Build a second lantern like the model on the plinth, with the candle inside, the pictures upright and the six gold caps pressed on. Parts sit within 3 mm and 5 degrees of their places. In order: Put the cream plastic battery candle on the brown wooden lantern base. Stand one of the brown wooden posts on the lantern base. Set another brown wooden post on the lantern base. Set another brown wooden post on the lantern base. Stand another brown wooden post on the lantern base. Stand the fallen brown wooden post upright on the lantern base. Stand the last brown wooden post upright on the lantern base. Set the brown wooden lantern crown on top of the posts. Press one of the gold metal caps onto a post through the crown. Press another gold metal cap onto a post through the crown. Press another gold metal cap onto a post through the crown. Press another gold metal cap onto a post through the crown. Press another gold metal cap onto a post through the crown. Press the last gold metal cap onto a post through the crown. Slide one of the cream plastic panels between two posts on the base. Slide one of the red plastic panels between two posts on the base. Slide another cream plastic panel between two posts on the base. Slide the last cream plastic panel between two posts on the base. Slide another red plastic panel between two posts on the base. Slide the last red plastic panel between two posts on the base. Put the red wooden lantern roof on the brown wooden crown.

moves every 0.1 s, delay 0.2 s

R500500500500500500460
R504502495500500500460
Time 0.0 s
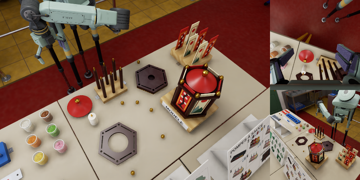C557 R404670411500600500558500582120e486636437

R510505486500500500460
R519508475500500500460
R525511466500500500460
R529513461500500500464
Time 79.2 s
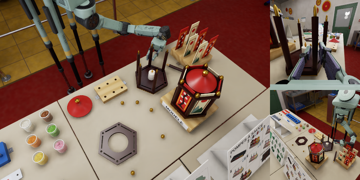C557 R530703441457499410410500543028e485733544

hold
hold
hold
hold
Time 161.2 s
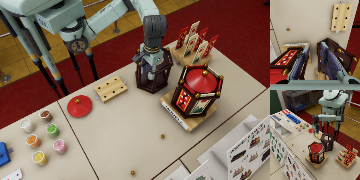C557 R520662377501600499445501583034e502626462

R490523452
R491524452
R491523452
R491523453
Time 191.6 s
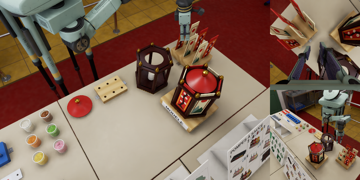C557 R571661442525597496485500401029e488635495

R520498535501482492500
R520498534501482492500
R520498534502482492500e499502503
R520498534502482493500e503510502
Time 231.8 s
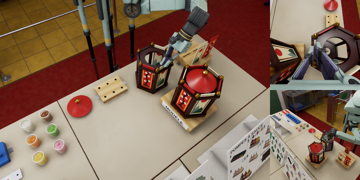C557 R543672401455585472443498582003e589652501

hold
R500498500500500500518
R500497500
hold
hold
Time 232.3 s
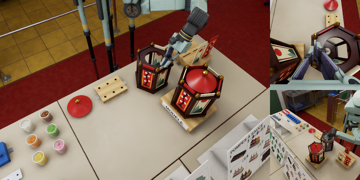C557 R543672401455585472443498582005e589652501

hold
hold
hold
hold
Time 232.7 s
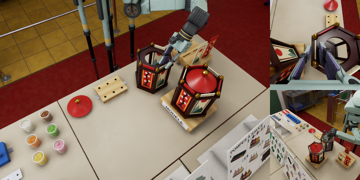C557 R543672401455585472443498582024e589652501

R500488500
R502476502
R512471509
R525476518
R537487526
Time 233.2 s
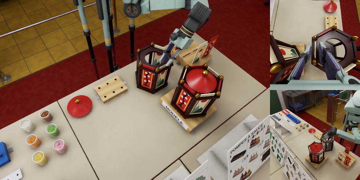C557 R544665402455585472443498582024e589650500

R544496531e505504532
R546502533499500500500
R545503533
R545502532500500499500
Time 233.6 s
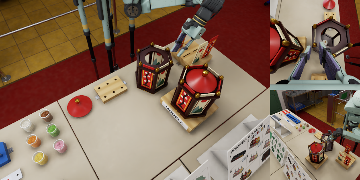C557 R559661413456585471443498582024e590649510

R546502532
R545502532
R545503533e499503522
R545503532e496492524
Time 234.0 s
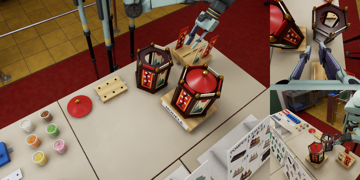C557 R578662426456585470443499582024e591653522

R543504531500501499500e494485523
R535511525e494488521
R523520517500500499500e497501516
R512526508e500510511
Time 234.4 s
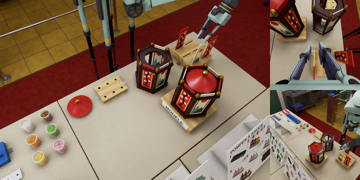C557 R596663440456585470444500583024e590651531

R504525502
R500515500
R499505500
hold
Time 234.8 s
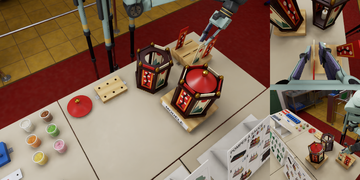C557 R601673443457585470443500582024e590653536

hold
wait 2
R500500499
hold
hold
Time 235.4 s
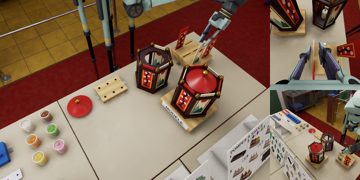C557 R600673443457585470443500582024e590654537

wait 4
R500499500500500500476
hold
R500500500
hold
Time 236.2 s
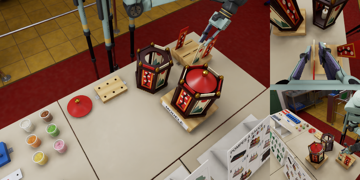C557 R601673443457585470443500582021e590654536

hold
hold
hold
hold
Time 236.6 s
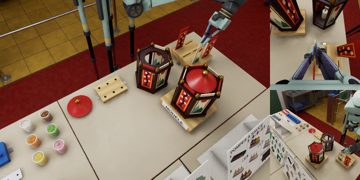C557 R600673443457585470443500582003e590654536

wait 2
R500489500
R500476500
R500460500
R498452499
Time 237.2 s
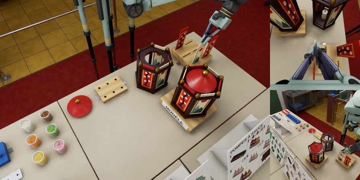C557 R601670443457585470443500582003e590653536

R489451496500497500500
R479454494500493500500
R470459491500490500500
R465462490500488500500e488473507
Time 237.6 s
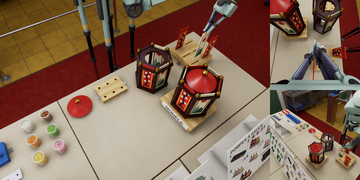C557 R598651442458585469441500581003e588643532

R462464489500487501500e486472508
R462464489499487501500e487474505
R462465489499488501500e492483498
R461464488500487500500e495488491
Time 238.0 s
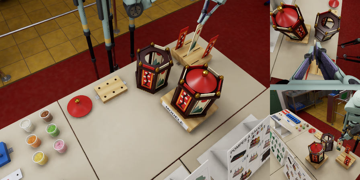C557 R583635437464585463428500569003e583632534

R461465488500487500500e499493484
R460467488500487500500e498491482
R457471488500486501500e497492480
R454477487500484501500e497492478
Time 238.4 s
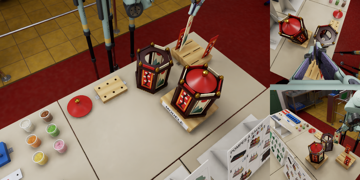C557 R567621432472585456416500555003e580626531

R452486486500484501500e496492479
R450493485500483500500e497493475
R448500485500483500500e498497469
R450504485499483501500e495495470
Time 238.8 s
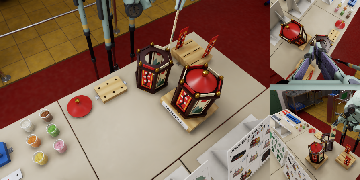C557 R548613427482585451406499534003e579622522

R450507486499483501500e491493467
R450508486500483501500e488491462
R450510486500483501500e485490460
R455513488500485500500e484490464
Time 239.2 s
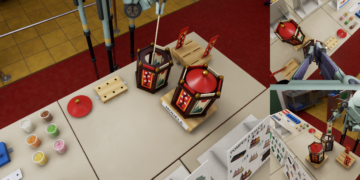C557 R527614421494585448401500510003e576619509

R470518493500490500500e492501471
R487520497e503513479
R499515499500499501500e506514489
Re503507496
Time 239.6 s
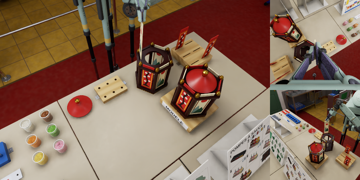C557 R511620417504585448400500492003e571616494

hold
hold
hold
hold
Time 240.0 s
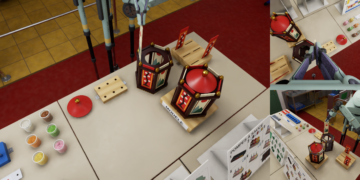C557 R511623417503585448400499492003e572620491

hold
R500503500
R500506500
R500508500
R500507500
R500505500
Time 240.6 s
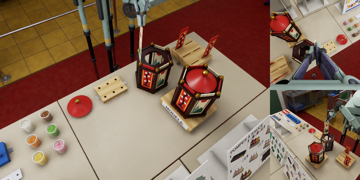C557 R511625416503585448400499492003e573620491

hold
hold
hold
R500511500
R500524500
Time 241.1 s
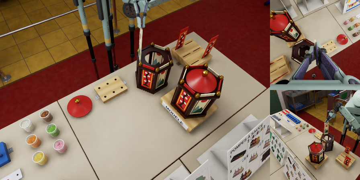C557 R511627416503585448400499492003e573621492

R501535500
R501541500e513520501
R500544500e513522500
R500545500e511521501
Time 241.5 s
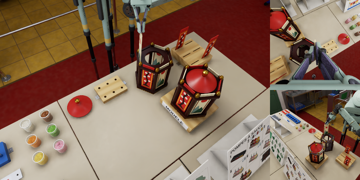C557 R511635416504585447400499492003e576625493

R500544501e510519502
R500544501e510519503
R500538501e508516502
R500529501e505513501
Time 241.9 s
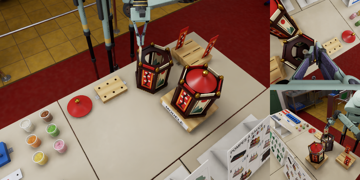C557 R511654416503585447400499492003e581634493

R500520501
R500514500
R500508500
hold
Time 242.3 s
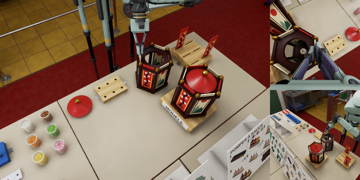C557 R511667417503585447400499492003e584639494

hold
hold
R500503500
R500507500
R500509500
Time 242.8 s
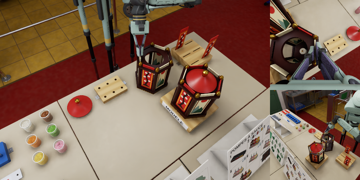C557 R511669417503585448400499492003e584640494

R500508500
R500505500
hold
hold
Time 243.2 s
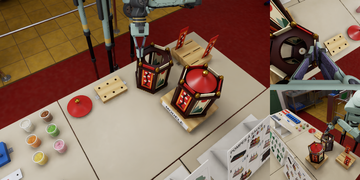C557 R511672417503585448400499492003e585641494

hold
R500498500500500500518
R500497500
hold
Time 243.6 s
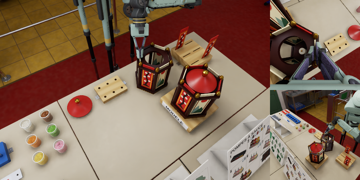C557 R511673416503585448400499492004e585641494

hold
hold
hold
hold
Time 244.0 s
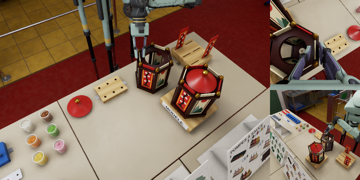C557 R511672416503585448400499492024e584641494

hold
R500489500
R502477502
R510472509500504500500
R521475517500510500500
R532486525500514500500e520536534
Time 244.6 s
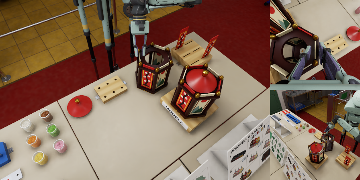C557 R511667417503585448400499492024e584639494

R538496531500517500500e519547539
R541502533500518499500e516552541
R543502535500519499500
R542503535500519500500e504541546
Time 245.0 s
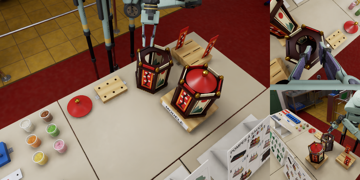C557 R523660426494585447401499510024e590651507

R541503534501518500500e500530549
R541502534501518499500e496518551
R541501533501518499500
R541502534501518500500e490504548
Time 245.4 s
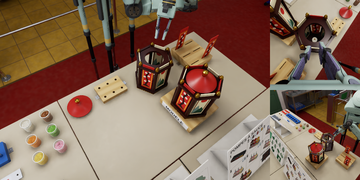C557 R540661441480585450407499536024e593669526

R542503535501519500500e487492554
R543502536500518499500
R541501534500518499500e485484538
R541502532500518500500e483472538
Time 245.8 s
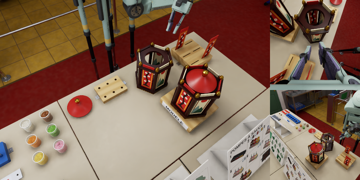C557 R558662455468585458419499559024e588671547

R540503533500518500500e483469533
R530512525500514500500e487482522
R520521516501508499500e488487519
R508525507501504499500e489492517
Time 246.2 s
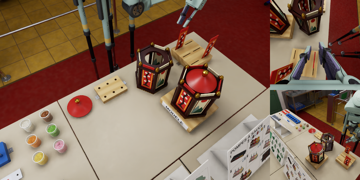C557 R574663469458584466437500578024e582664561

R502523502e490493515
R500514500500500499500e494495508
R500505500e497497504
hold
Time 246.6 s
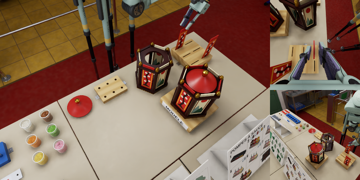C557 R579672474456585470444500583024e578660568

hold
hold
hold
hold
R500500500500500500476
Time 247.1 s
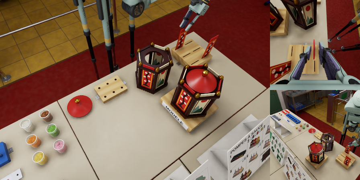C557 R579673474456585470444500583024e577659569

hold
hold
hold
hold
hold
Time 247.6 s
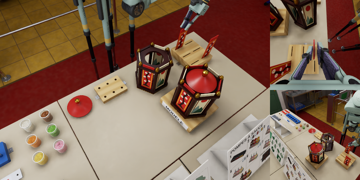C557 R579673474456585470444500583010e577659569

hold
hold
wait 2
R500489500
R500476500
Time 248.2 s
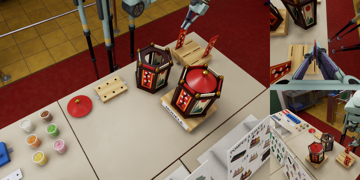C557 R579673474456585470444500583003e577659569

R500461499
R499453498
R494453490500495500500
R489458481500489500500e495466491
